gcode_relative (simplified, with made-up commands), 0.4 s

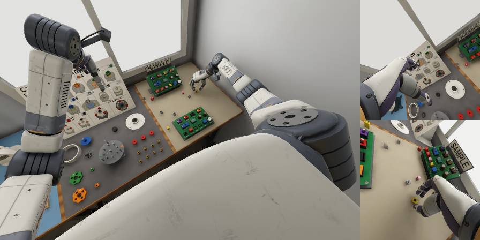R 586 -472 36, 0 0 -100, 60 80 0, 27, tips 15 26 124, 24 68 126, 6 67 125, -10 40 66, -21 39 59. L 609 17 336, 0 0 -100, -100 0 0, 96, tips 15 12 123, 21 -106 124, 4 -106 125, -13 -107 122, -28 -104 102. Base. Camera 107 -36 689, 44 -27 -86, -53 -85 0

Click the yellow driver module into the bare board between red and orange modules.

T1 G91 G1 X-0.3 Y0.0 Z-16.8 A0.1 B0.0 C0.5 S24.8
T1 M100 (thumb) 0.2 1.2 -0.3
T1 M100 (index) -0.8 -2.2 -0.1
T1 M100 (middle) 0.1 -2.1 -0.1
